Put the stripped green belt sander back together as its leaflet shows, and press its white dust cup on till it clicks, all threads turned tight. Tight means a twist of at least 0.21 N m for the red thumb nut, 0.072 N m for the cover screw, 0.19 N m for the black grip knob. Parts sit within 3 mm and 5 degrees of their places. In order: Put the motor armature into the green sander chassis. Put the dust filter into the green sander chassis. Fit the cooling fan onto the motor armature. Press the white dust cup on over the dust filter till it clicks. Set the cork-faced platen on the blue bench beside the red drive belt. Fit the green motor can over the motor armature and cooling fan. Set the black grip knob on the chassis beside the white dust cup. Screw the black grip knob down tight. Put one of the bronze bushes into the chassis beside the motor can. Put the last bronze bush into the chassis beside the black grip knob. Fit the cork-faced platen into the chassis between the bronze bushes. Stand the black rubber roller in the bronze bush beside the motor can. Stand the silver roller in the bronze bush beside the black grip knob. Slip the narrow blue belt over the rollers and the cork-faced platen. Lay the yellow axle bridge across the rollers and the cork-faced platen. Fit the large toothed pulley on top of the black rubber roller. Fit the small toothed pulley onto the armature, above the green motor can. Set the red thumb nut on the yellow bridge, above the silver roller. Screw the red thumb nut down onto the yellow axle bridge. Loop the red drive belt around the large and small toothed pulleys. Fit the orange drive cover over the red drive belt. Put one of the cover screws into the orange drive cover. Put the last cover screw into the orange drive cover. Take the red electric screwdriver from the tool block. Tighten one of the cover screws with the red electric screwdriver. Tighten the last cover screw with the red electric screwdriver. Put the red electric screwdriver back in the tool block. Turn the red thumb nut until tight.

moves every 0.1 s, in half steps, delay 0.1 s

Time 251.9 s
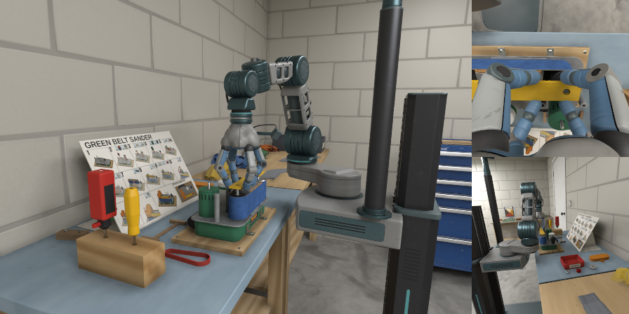C509 R503555457500600500408500460048t500466656i533500657m500533657r466500657e545475513

R500508500m501481493
R502508500m501481493
R500508500m501481493
R500508500m501481493
Rm502481493
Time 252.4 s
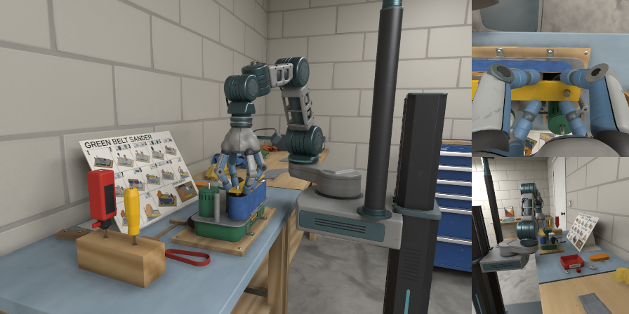C509 R503557457500600500408500460048t500466657i533500657m500533657r466500657e545476513

R502502500m502481493
Rm502481493
Rm502481493
R500502500t500508497i486500495m501486495r512500495
Rt500503500i495500499m500495499r504500499
Rt500499500i501500500m500501500r499500500
Rt500497500i503500500m500503500r497500500
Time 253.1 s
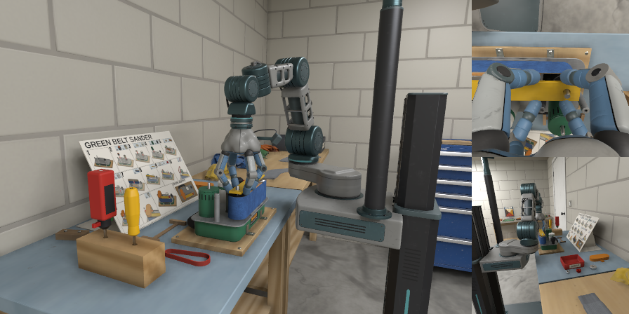C509 R503558457500600500409500460050t500465657i534500657m500534658r466500656e545476513

Rt500497499r497500500
hold
R500498502t500499500i501500500
R499480504t500501500
R501460506500502500500t500502501i499500500m500499500r501500501
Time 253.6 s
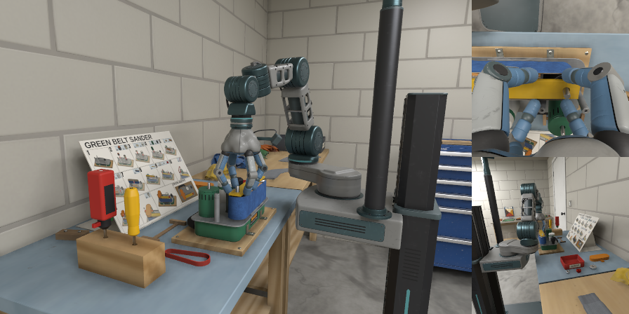C509 R503556457500600500408500460055t500462657i537500657m500537657r463500656e545476513

R500456518t500501500i495500499m500495499r503500500
R497464538500504500500t500501501i499500500m500499500r501500501
R493480570500508500500t500503499i494500498m500493498r505500499
R491496599500510500500t500499500i501500500m500501500r499500500
R490506617500510500500t500500501r499500501
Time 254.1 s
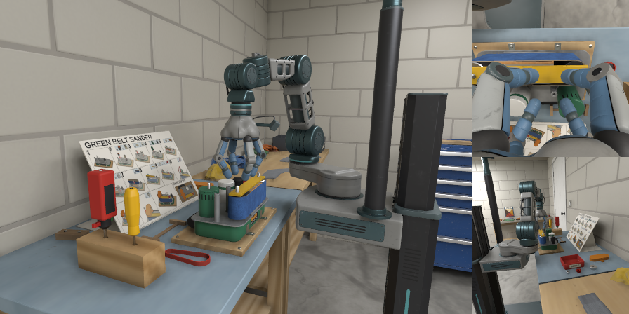C509 R502549468500600500407500464049t500465657i533500656m500533657r466500657e551473523

R489510623500512500500t500499501i503500501r498500501
R489514623500512498500m500502501
R491516625502512499500
R491516625502512500500
R491516625502512500500
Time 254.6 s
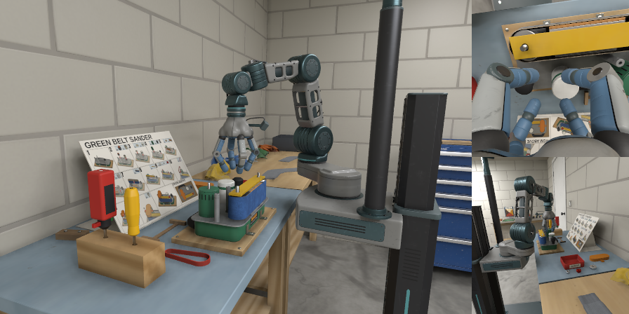C509 R499553504500600500403500475052t500464658i535500657m500536658r464500658e562470536

R489518625500512500500
R489520623500512500500
R489522623502512500500
R489520625502512500500
R489520625502512500500
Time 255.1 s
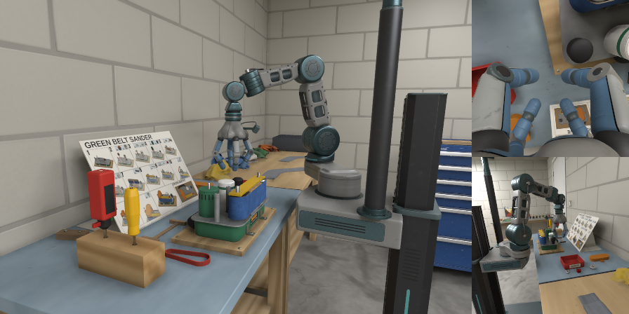C509 R497558534500600499401500484053t500464658i536500657m500536658r464500658e565471543

R489522625502512500500e487516530
R491522623502512500500
R491522623502512500500
R487522622501512502500
R487522622502512500500
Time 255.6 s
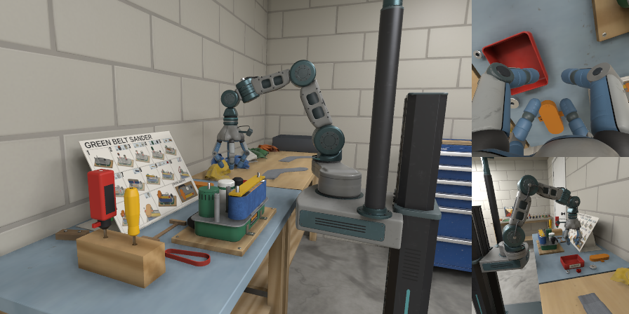C509 R494564570500600499400500496053t500464658i536500657m500536658r464500658e560475553

R490520621502512500500
R489522615502512500500
R489522596501510502500
R492522576501506502500
R494522550502504500500
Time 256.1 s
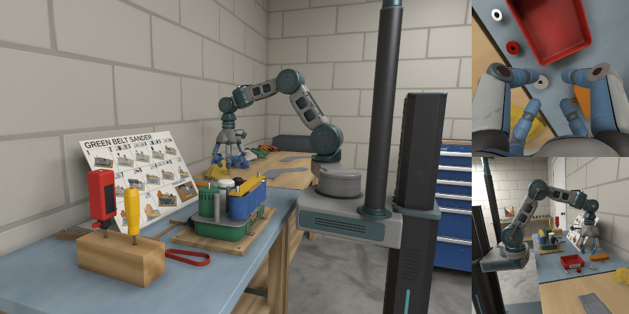C509 R492570598500600499400500505053t500464658i536500657m500536658r464500658e552482565

R495520528
R495512511502502500500
hold
hold
hold
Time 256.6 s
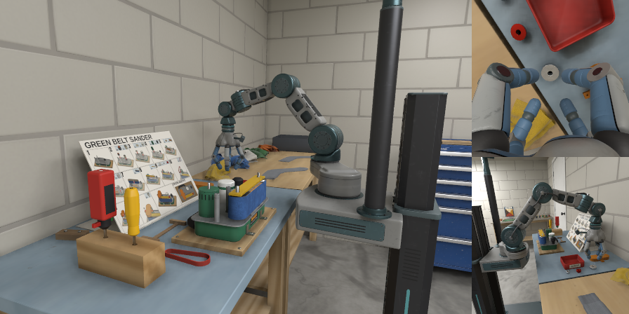C509 R491572602500600500400500506053t500464658i536500657m500536658r464500658e550484567

hold
R502516500
R502534500e499516506
R500546500
R500552500
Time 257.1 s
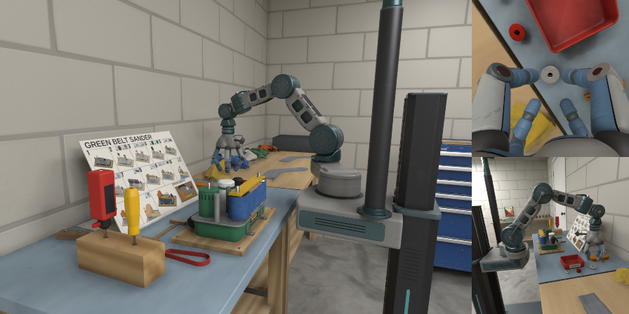C509 R492577602500600500400500506053t500464658i536500657m500536658r464500658e549487568

R500556498
R500554500
R502540500
R500528500
hold
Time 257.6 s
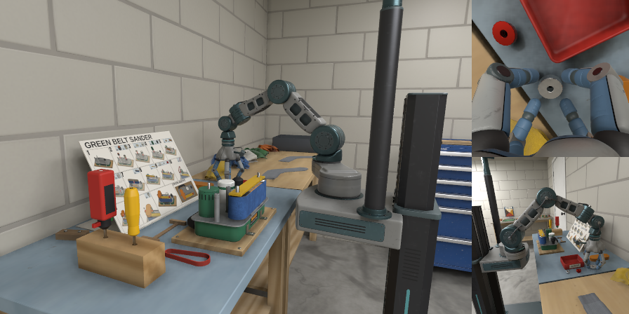C509 R492590602500600500400500506053t500464658i536500657m500536658r464500658e546490570

R500504500
hold
Rt500505500i496500500m500495500r505500500
hold
Rt500505500i496500500m500495500r505500500
Rt500505500i496500500m500495500r505500500
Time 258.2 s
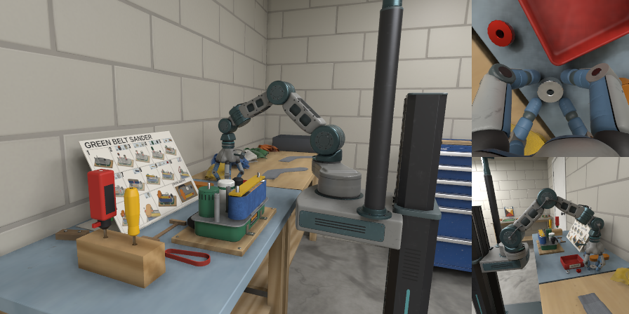C509 R492591602500600500400500506044t500468658i533500657m500532658r468500658e546491570

Rt500505500i496500500m500495500r505500500
Rt500505500i496500500m500495500r505500500
Rt500505500i496500500m500494500r505500500
Rt500500499i496500501m500499500r501500500
Rt500503498i497500499m500495498r504500498
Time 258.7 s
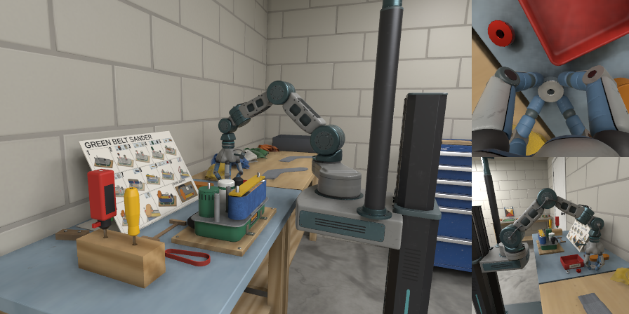C509 R492591602500600500400500506035t500473658i528500658m500528659r473500658e546490570

Rt500508497i490500496m500488495r511500495
Rt500513495i484500492m500481491r518500491
Rt500513495i483500492m500480491r519500492
Rr518500492
hold
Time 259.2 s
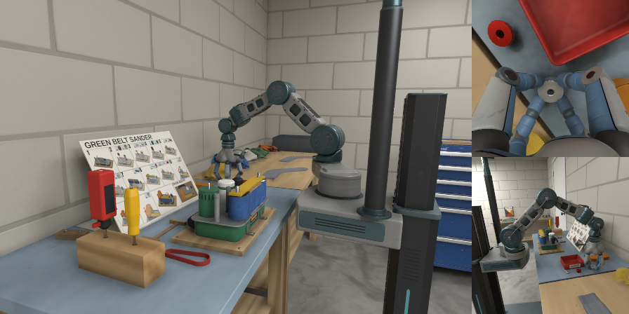C509 R492591602500600500400500506032t500475657i526500657m500526657r475500657e546491570

hold
R500480500
R500456500
R500432498
R499420494
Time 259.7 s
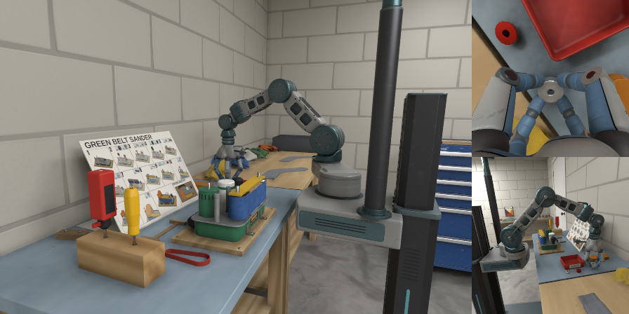C509 R492583602500600500400500506032t500475657i526500657m500526657r475500657e548487568

R501428480
R503446462
R505462429
R507470403
R507474384
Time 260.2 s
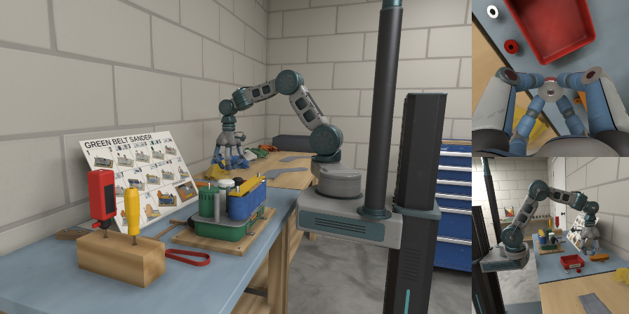C509 R493569587500600501400500507032t500475657i526500657m500526657r475500657e555479559

R508476381
R509476379
R507476376
R507476376
R507476378
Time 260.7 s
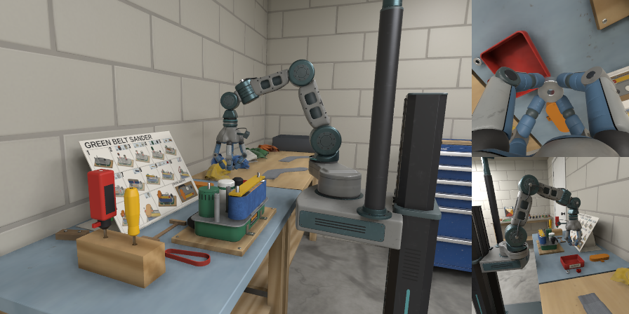C509 R495562552500600501400499507032t500475657i526500657m500526657r475500657e562472547

R509476379499502498500
R509476379
R507476378498500500500
R509478379
R509478379e490504475
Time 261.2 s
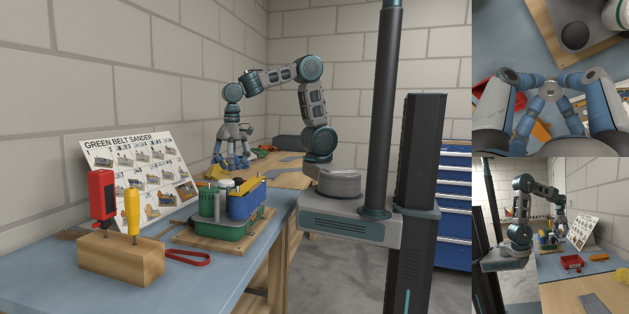C509 R497556520500600501400500507032t500475657i526500657m500526657r475500657e564470540

R507480378e482506471
R509480379e475506467
R507480378
R507480378
R509480379500502500500
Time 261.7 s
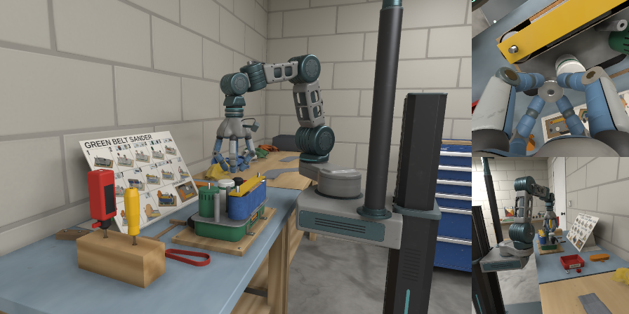C509 R499551491500600500400500508032t500475657i526500657m500526657r475500657e557471531

R509482379
R507482378
R506482388
R507486401
R505496421
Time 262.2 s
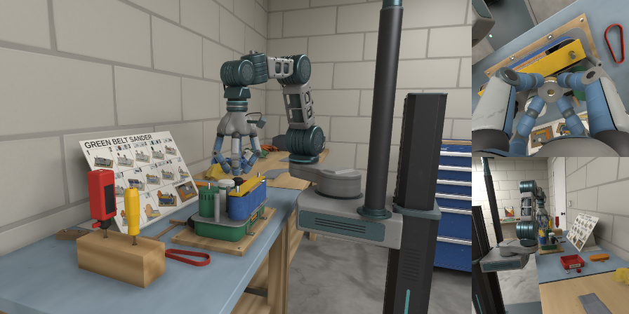C509 R501546458500600501400500508032t500475657i526500657m500526657r475500657e546474516

R504506439
R503516462
R501522480i483500492m499481491
hold
R500504500
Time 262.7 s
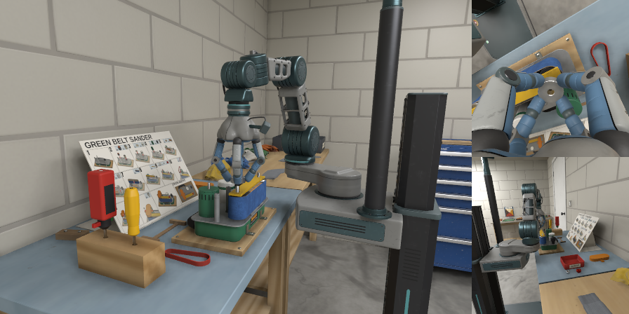C509 R501550451500600501400500508032t500475657i526500657m500526657r475500657e542476509

hold
hold
R500500500
R498504500
R498510500498500500500
R498512500
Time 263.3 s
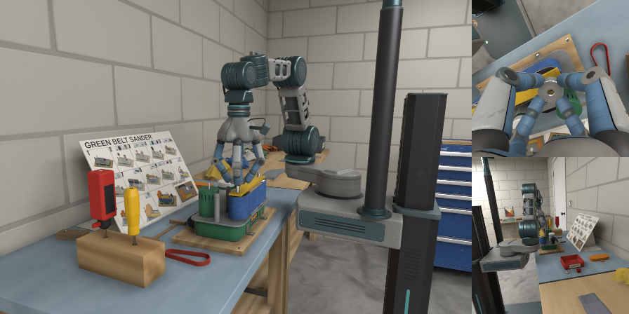C509 R501550451500600500400500508032t500475657i526500657m500526657r475500657e542476509

R500510502
R500510500
R500512500
R500512500
R500510500
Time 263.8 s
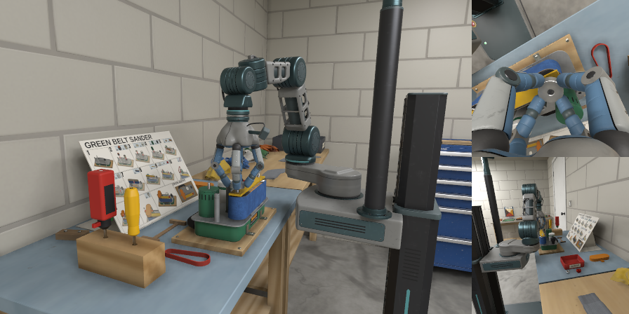C509 R501554451500600500400500508032t500475657i526500657m500526657r475500657e542477509

R500510500m499481491r517499492
R500510500m499481491r517499492
Rm499481491r517499492
Rm499481491r517499492
Rt500511495m499481491r517499492
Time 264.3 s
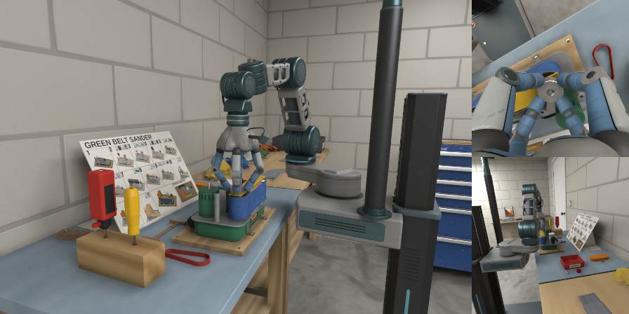C509 R501556451500600499400500508032t500475657i526500657m500526657r475500657e542477509

Rm499481491r517499492
R500500500t500509497i487499494m499486494r513499495
Rt500503499i496500498m500495498r505500498
Rt500499500i501500500m500501500r499500500
Rt500497500i503500500m500503500r497500500
Rt500497500i503500500m500503500r497500500
hold
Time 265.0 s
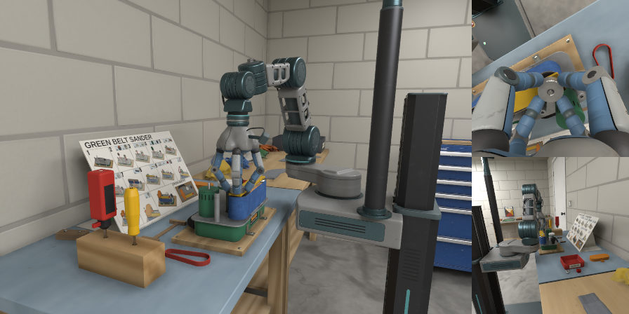C509 R501556451500600499400500508039t500471657i530500657m500529658r471500657e542477509

Rt500498500i501500500m500502500r498500500
hold
R502496500
R501480502i501500500r499500500
R503462505t500494500i506500500m500506500r494500500
R506454516t500482500i518500500m500518500r482500500
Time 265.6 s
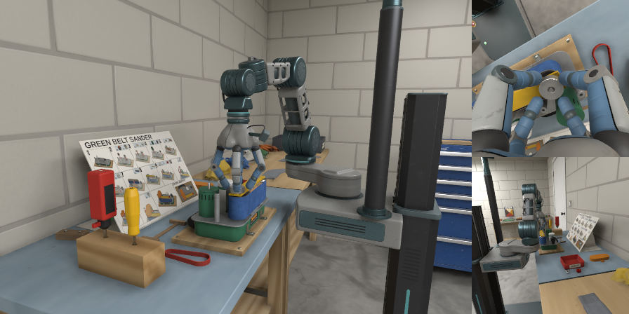C509 R501552451500600499400500508044t500469657i531500657m500531658r469500657e543476510

R512460534t500471500i529500500m500529500r471500500
R523476565502502500500t500465500i536500500m500536500r464500500
R534492590t500463500i539500500m500539500r461500500
R544500609t500466500i537500500m500537499r462500499
R546504618r474500499
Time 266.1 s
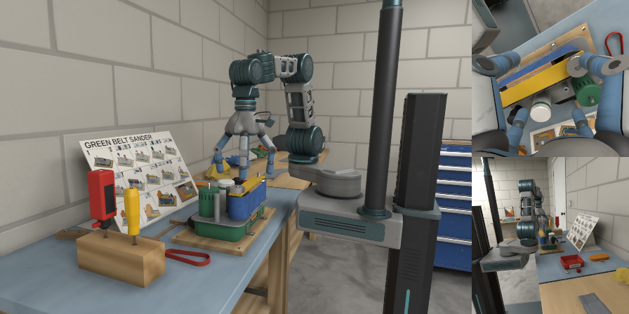C509 R508546470499600500400499509142t500418659i579500659m500579659r421500659e554471525

R545504620500500498500t500489499e585488576
R547504620e589492567
R548504618
R546504618
R545506620
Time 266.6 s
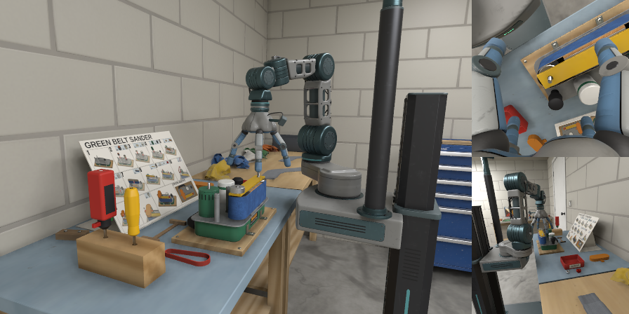C509 R520548501500600499400500509160t500407658i593500658m500593657r407500657e578468543

R545508620
R546516618
R544524617
R544530617502502499500
R542534615
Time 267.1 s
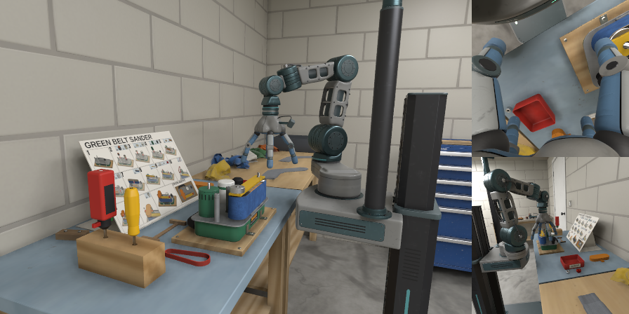C509 R533553533500600499400500509160t500407658i593500658m500593657r407500657e601469547

R542536615
R542534617502502500500
R542534617
R542534617
R541534613
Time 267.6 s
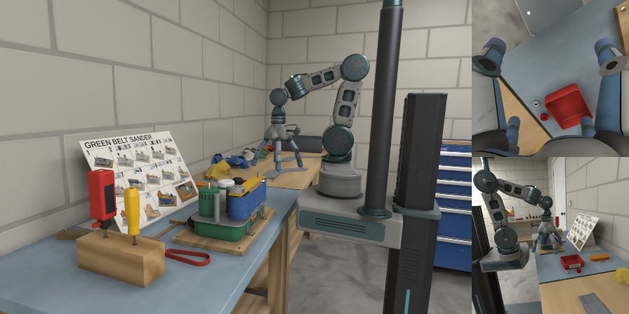C509 R546563566500600499400500510160t500407658i593500658m500593657r407500657e607469540

R540534608
R533534592
R525530574502502500500
R515526549
R508522529
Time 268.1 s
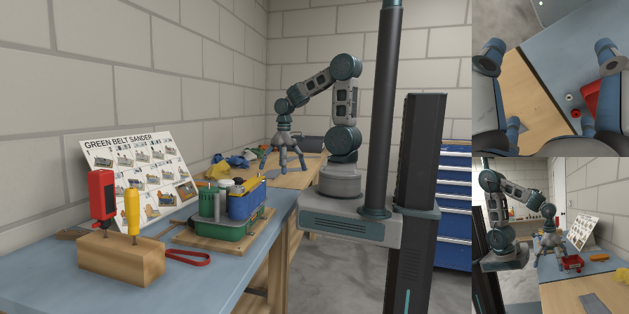C509 R553570584500600499401500510160t500407658i593500658m500593657r407500657e600468544

R503514515
hold
hold
hold
hold
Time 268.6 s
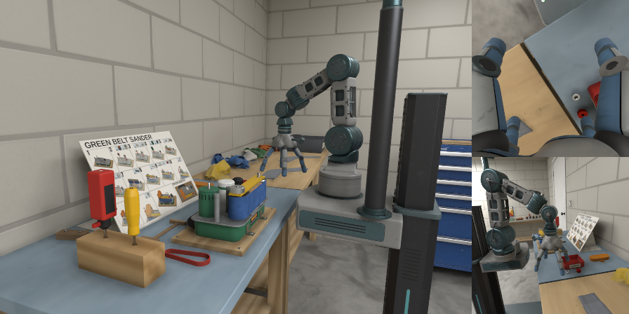C509 R553572586500600500401500510160t500407658i593500658m500593657r407500657e599469545

hold
R500518500
R502538500
R502554500
R502558500e477510529
R500548500
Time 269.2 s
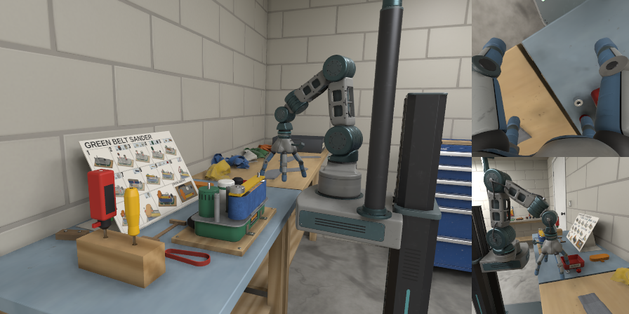C509 R553581586500600500401500510160t500407658i593500658m500593657r407500657e594470550

R502532499
R500516498
hold
hold
hold
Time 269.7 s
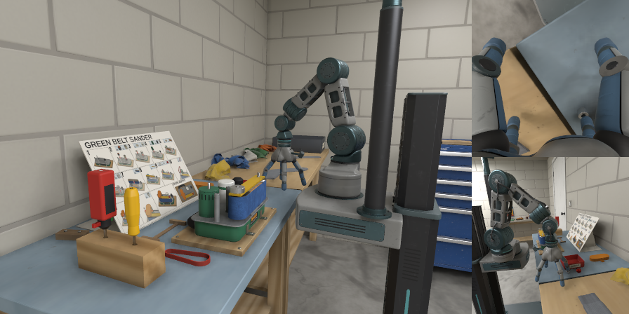C509 R554587586500600500401500510160t500407658i593500658m500593657r407500657e592471552

R500502500
R500504500
R500506500
R500508500
R500508500
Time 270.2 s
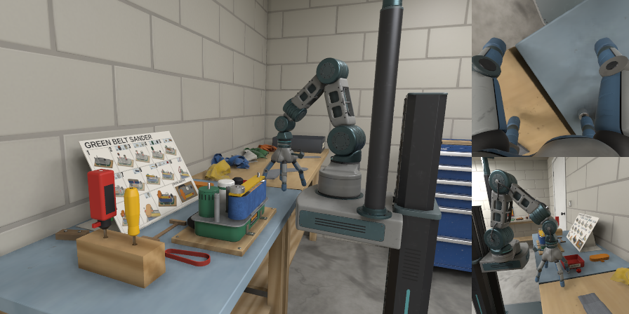C509 R554588586500600500401500510160t500407658i593500658m500593657r407500657e591471553

R500508500
hold
hold
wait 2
R502502500
R507502504m500499501
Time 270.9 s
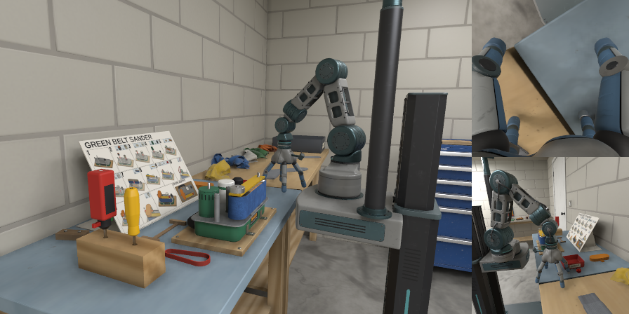C509 R554589586499600500401499510160t500407658i593500658m500594657r407500657e591471554

R513502505
R517502506
R518502504
Rm500496502
R504500501m500495502
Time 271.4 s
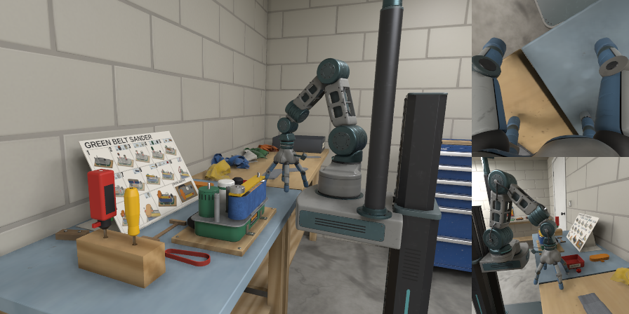C509 R557589587499600500401499510160t500407658i593500658m500596656r407500657e593471553

Rm500494502
Rm500494502
Rm500495502
Rm500495502
R500500500
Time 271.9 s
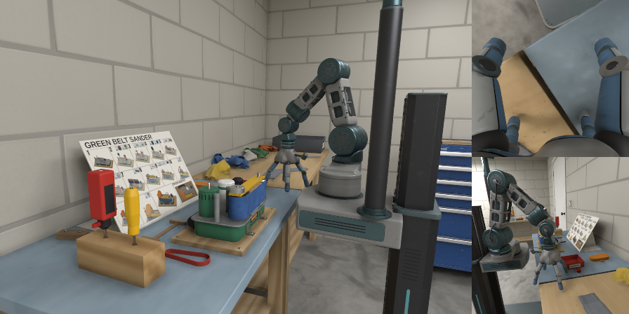C509 R557589588499600500401499510160t500407658i593500658m500593657r407500657e593471553

R500486500
R500466500t500505500i496500500m500493501r505500500
R498444501t500512500i489500500m500489499r512500500
R494432501t500512500i489500500r512500500
R481438502500498500500t500511500i490500500m500491499r511500500
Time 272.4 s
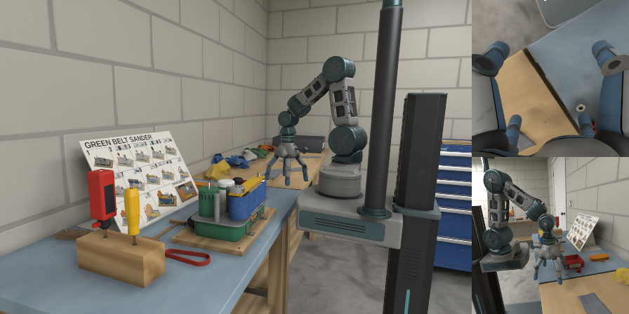C509 R557578588500600500401500511145t500418658i584500658m500582658r416500658e598469548

R466452504500496500500t500511499i490500499m500490499r511500499
R441470506500494498500t500511500i490500500m500489500r511500500
R422482508499492498500t500511500i490500500m500489500r511500500
R420494510498492500500t500512500i489500500m500488500r512500500
R430502508500492500500t500512500i489500500m500489500r511500500
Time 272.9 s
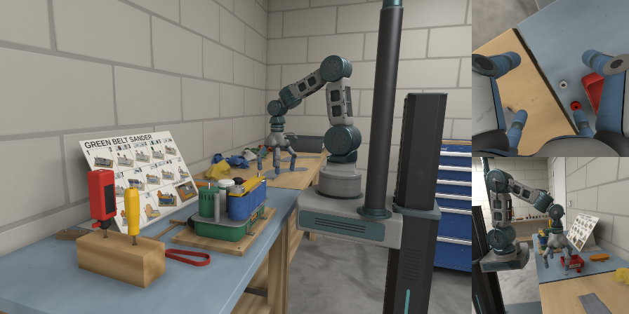C509 R541571589500600500400501505114t500434658i570500658m500567658r432500658e590470551

R452508503t500512500i490500500m500489500r511500500
R469512501502496500500t500512500i489500500m500488500r512500500
R485508501t500512500i489500500m500488500r512500500
R496504501t500512500i489500500m500488500r512500500
R500500500500500502500t500512500i488500500m500488500r512500500
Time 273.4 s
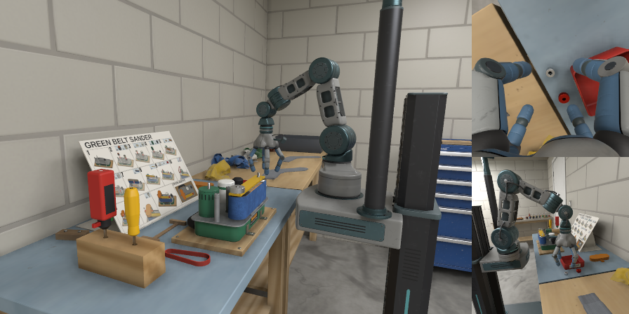C509 R534573590500600500400500502075t500455658i553500658m500549658r451500658e584471553

Rt500512500i488500500m500488500r512500500
Rt500512500i487500500m500487500r513500500
Rt500513500i487500500m500487500r513500500
Rt500506500i486500500m500487500r513500500
Rt500506500i486500500m500494500r508500500
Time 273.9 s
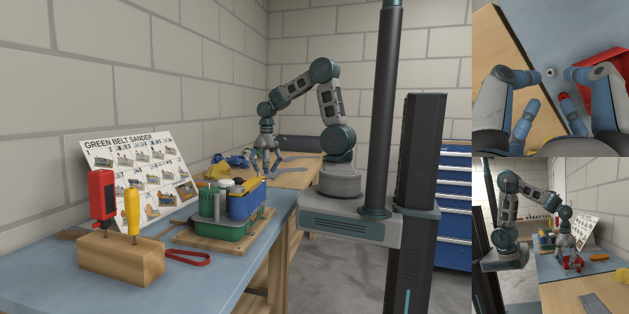C509 R534573590500600500400500502042t500471658i536500658m500532658r467500658e584471553

Ri493500500m500494500r506500500
Rt500501499i497500499m500498499r502500499
Rt500504499i494500498m500492498r507500498
Rt500501500i497500500m500498500r502500500
Ri498500500
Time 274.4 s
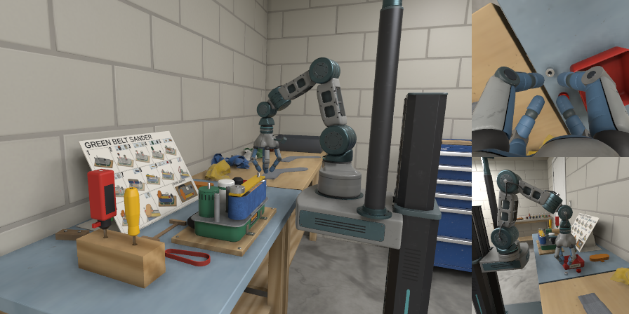C509 R534573590500600500400500502031t500475657i525500658m500525658r474500658e584471553

hold
Rt500499500
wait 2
R500506500
R502520500
R502536500
R500548500
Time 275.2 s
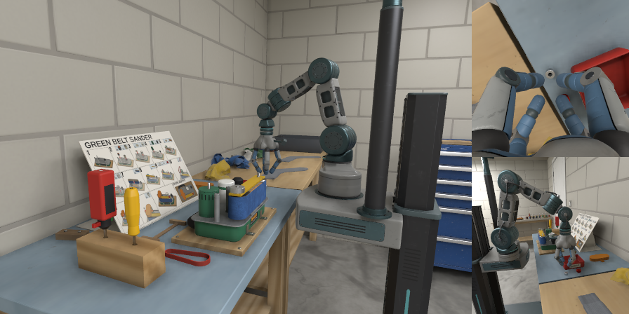C509 R534578590500600500400500502032t500474657i526500657m500526658r474500658e583471555

R500554500
R500556500
R500550500
R500536500
R500522500
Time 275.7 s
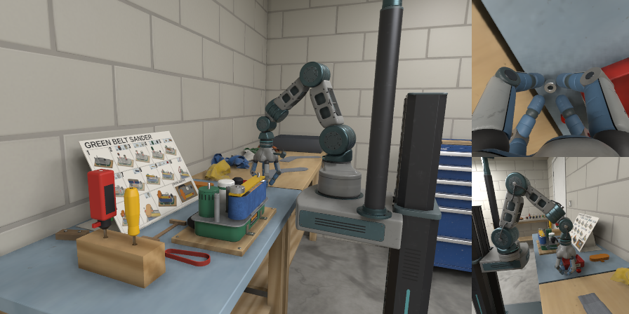C509 R534590590500600500400500502032t500474657i526500657m500526658r474500658e576474560

hold
R500502500
hold
Rt500505500i495500500m500495500r506500500
hold
Rt500505500i495500500m500494500
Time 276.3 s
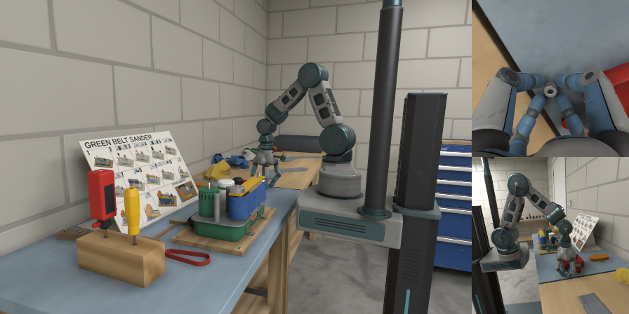C509 R534591590500600500400500502026t500478657i523500658m500523658r478500658e575474560

Rt500505500i495500500m500494500r506500500
Rt500505500i495500500m500494500r506500500
Rt500505500i495500500m500494500r506500500
Rt500501499i498500499m500498499r502500499
Rt500504497i493500496m500492496r508500496
